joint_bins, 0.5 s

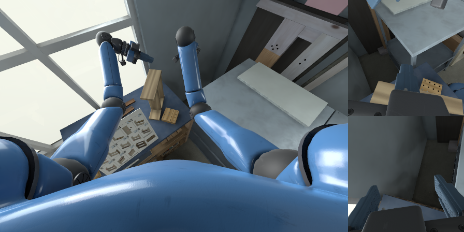R joints -16 46 90 -25 -92 41, 752 -120 1329, 71 -24 -66, -49 -84 -23, 94. L joints 8 51 70 64 -108 -77, 684 105 1313, 6 -86 -51, -98 4 -19, 0. Torso joints 835. Base. Head -2 62. Camera 95 -2 1742, 47 -2 -88, -4 -100 0

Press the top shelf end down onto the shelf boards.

128 128 128 128 128 128 255 115 127 128 79 128 180 0 128 128 128 128 128 128
